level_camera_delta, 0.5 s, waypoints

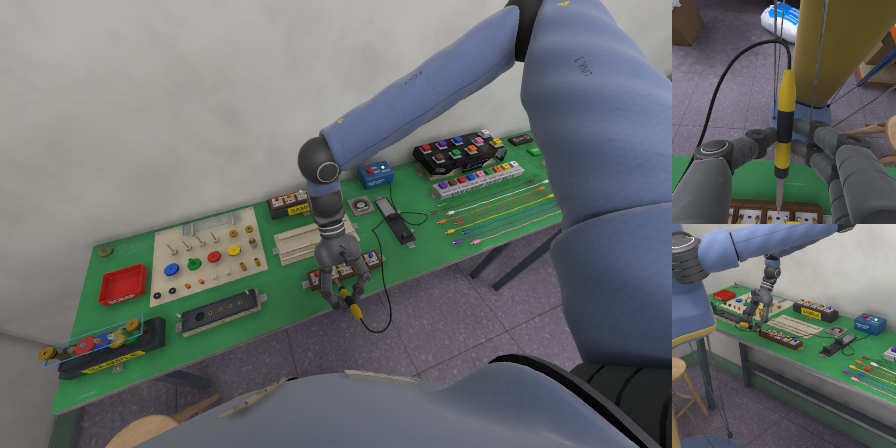R 30 614 236, 21 81 -54, -93 0 -36, 14, tips 0 -19 176, 15 18 177, -15 18 177. Base. Head -5 52. Camera 729, 0 79 61, 100 0 0

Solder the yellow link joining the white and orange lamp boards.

R510504510500500500486t500521490i500485494m500485494 B500500500
